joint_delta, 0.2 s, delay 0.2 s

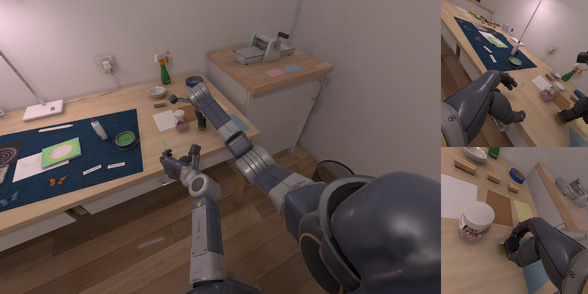R joints 11 62 -26 46 0 -72 40, 728 -264 48, 4 1 -100, 86 -51 3, 28, tips 14 25 124, 24 69 125, 6 68 124, -11 43 56, -22 42 51. L joints -91 50 75 74 -105 -39 138, 568 -105 65, 80 -42 -42, -47 -88 0, 61, tips 15 -9 124, 23 -85 125, 6 -85 125, -10 -40 65, -22 -39 60. Torso joints 454. Camera 104 -38 566, 61 -32 -72, -46 -89 0

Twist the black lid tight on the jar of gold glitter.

R499499500499500501500507t500495500i500504500m500504500r500500500l500500500 L500500500500500500500501t500500500i500500500m501500500r500500500l500500500
